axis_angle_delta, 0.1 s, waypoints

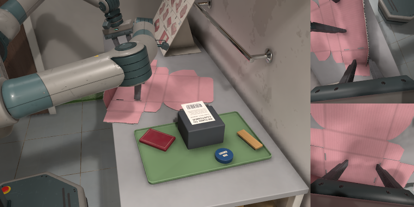R 590 83 756, -12 5 -99, -40 -92 0, 110. L 599 292 793, 23 -11 -97, -88 41 -25, 45. Base. Camera 364 -959 1412, 22 79 -57, 96 -29 -4

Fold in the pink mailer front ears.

right position: -0.2 0.1 -1.2; rotation: 0.41 0.63 -0.66 2.3; gripper: 11.0
left position: 2.7 -5.0 0.0; rotation: -0.36 -0.93 -0.03 4.5; gripper: 4.5
base: 0.0 0.0 0.0
